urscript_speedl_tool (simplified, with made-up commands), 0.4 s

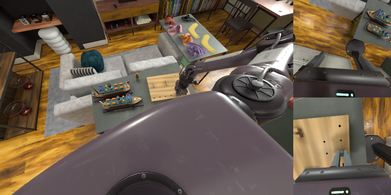R 254 706 370, 0 100 0, 19 0 -98, 11. L -481 239 -10, 0 100 0, 85 0 52, 110. Base. Head -31 65. Camera 739, 0 90 43, 100 0 0

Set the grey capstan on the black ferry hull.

right: speedl(in_tool([-0.011, 0.001, -0.039, 0.00, 0.00, 0.00]), a=5)
right: rq_move(255)
left: speedl(in_tool([0.000, 0.000, 0.000, 0.00, 0.00, 0.00]), a=5)
left: rq_move(0)
set_base([0.000, 0.000, 0.000])
set_head([0.00, 0.00])
